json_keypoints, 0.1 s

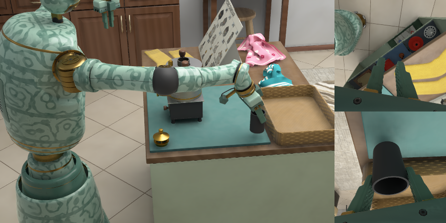R 702 -427 104, 43 -3 -90, 10 100 1, 52. L 402 330 257, -1 0 -100, 95 32 -1, 19. Base. Camera -177 -1683 1024, 33 79 -51, 91 -41 -4
{"right": {"points": [650.3, -422.8, 212.0, 698.4, -462.5, 103.3, 705.4, -390.8, 104.1]}, "left": {"points": [403.0, 329.5, 377.0, 420.6, 335.7, 256.8, 383.4, 323.4, 257.1]}, "base": [0.0, 0.0, 0.000]}

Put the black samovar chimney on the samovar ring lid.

{"right": {"points": [637.1, -394.0, 261.4, 685.6, -428.6, 152.7, 691.4, -366.6, 153.4]}, "left": {"points": [402.7, 329.7, 377.0, 420.4, 335.9, 256.9, 383.2, 323.6, 257.2]}}
